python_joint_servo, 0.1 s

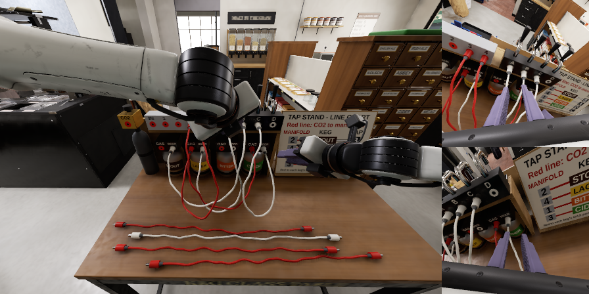R joints 117 66 -119 129 -132 48 -74, 543 -218 221, 77 21 -61, -16 -85 -50, 27. L joints 123 17 -100 110 -114 71 -54, 535 -34 338, 78 -20 -60, 17 -85 51, 30. Torso joints 346. Base. Head 0 35. Camera 157 0 533, 82 0 -57, 0 -100 0
right.servo_j([2.047, 1.160, -2.080, 2.256, -2.301, 0.844, -1.293])
right.gripper.move(0.027)
left.servo_j([2.143, 0.303, -1.739, 1.921, -1.993, 1.238, -0.935])
left.gripper.move(0.030)
torso.move(0.346)
base.move(0.000, 0.000, 0.000)
head.move(0.000, 0.611)

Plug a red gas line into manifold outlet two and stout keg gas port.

right.servo_j([2.059, 1.134, -2.051, 2.338, -2.329, 1.033, -1.140])
left.servo_j([2.190, 0.327, -1.750, 2.011, -1.920, 1.399, -0.833])
